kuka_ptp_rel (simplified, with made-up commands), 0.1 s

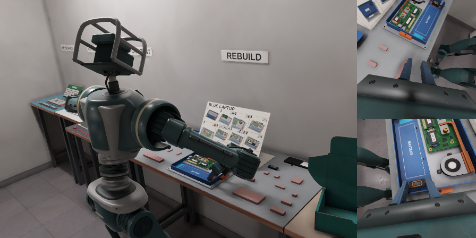R joints 45 55 -75 104 -87 49 -58, 385 -140 33, -1 61 -79, 100 1 -1, 43. L joints 13 82 -41 123 -81 41 -52, 339 236 111, 17 -61 -77, -96 -27 0, 23. Torso joints 449. Base. Camera -559 -1038 811, 61 71 -34, 73 -68 -11

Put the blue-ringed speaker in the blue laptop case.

R: PTP_REL {A1 0.22, A2 0.24, A3 0.10, A4 0.49, A5 -0.01, A6 0.21, A7 0.39}
R: GRIP(54.2)
